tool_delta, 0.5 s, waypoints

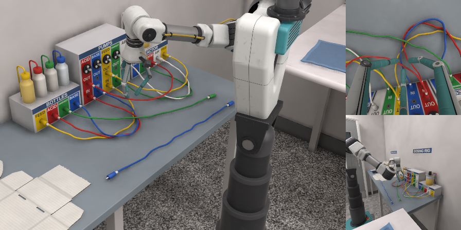R -124 921 1527, -9 99 7, -99 -8 -13, 29, tips 0 -21 199, 18 10 199, -18 11 200. Base. Camera 1795, 2 55 83, 100 -3 0

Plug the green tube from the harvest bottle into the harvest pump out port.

R477346518508505572501t500500500i500500500m500500500 B500500500
